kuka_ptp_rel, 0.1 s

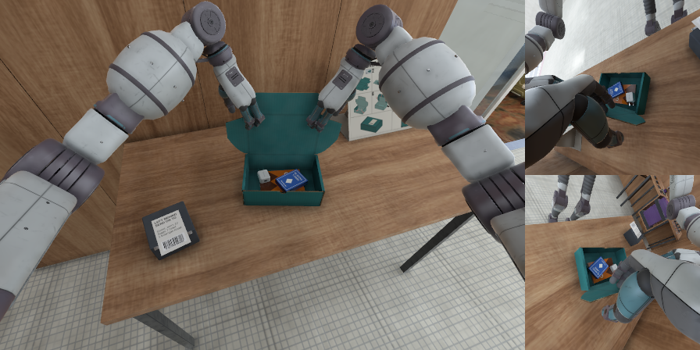R joints 84 29 -42 77 82 -102 -101, 817 -171 1028, 37 1 -93, -64 73 -25, 57, tips 21 20 153, 29 97 155, 6 96 155. L joints 86 26 -47 79 82 -98 -93, 812 94 1034, 38 0 -93, 61 75 25, 59, tips 22 -18 153, 30 -98 155, 6 -97 155. Torso joints 487. Base. Head 2 48. Camera 193 3 1450, 67 3 -74, 4 -100 0

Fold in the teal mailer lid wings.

R: PTP_REL {A1 -0.59, A2 -0.07, A3 -0.13, A4 -0.36, A5 -0.37, A6 0.56, A7 -0.58}
R: GRIP(56.8)
L: PTP_REL {A1 -0.62, A2 -0.12, A3 -0.22, A4 -0.42, A5 -0.44, A6 0.63, A7 -0.58}
L: GRIP(58.2)
